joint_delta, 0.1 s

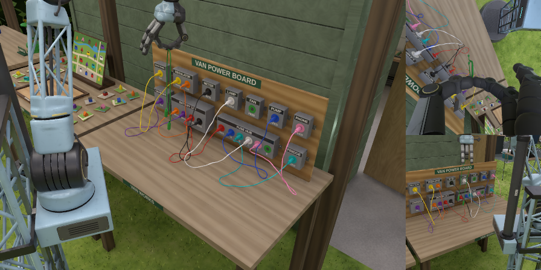R joints -81 20 -54 85 -163 -91 29, 495 398 532, -12 -4 -99, -99 3 12, 0, tips 0 -11 159, 30 95 176, 0 7 162, -30 95 176. Torso joints 535. Base. Camera 178 -888 985, 29 79 -54, 94 -34 1

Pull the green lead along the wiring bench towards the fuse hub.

R529475477533495518501500t500512492i500499500m500480486r500500499 B500500500
